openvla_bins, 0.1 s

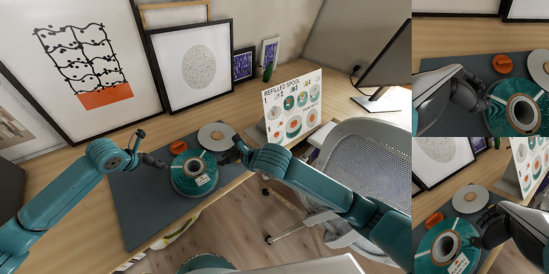R 62 85 546, -71 38 60, 51 -32 80, 33, tips 15 25 124, 21 73 125, 5 73 125. L -164 109 566, 73 42 54, 59 3 -81, 28, tips 15 -26 124, 21 -68 125, 4 -70 125. Base. Camera 584, 0 -68 -74

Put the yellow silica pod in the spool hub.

131 125 132 132 117 103 77 128 128 128 128 125 128 128 126 128 126 128 127 135 129 139 49 126 143 132 128 118 131 128 125 129 128 128 128
